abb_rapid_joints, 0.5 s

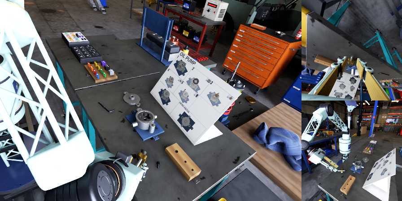R joints 78 59 76 45 70 45, 431 -800 62, 61 37 -71, -52 86 0, 44. Torso joints 157. Base. Camera 196 -1081 631, 53 60 -61, 81 -56 16
MoveAbsJ [78.0,58.9,76.1,45.2,70.3,45.0], vmax, fine, tool0;
g_MoveTo 43.7;
Set_torso [156.9];
Set_base [0.0,0.0,0.0];

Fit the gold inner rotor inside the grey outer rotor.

MoveAbsJ [76.5,59.8,78.0,46.9,67.5,43.6], vmax, fine, tool0;
Set_base [0.0,-0.2,0.0];
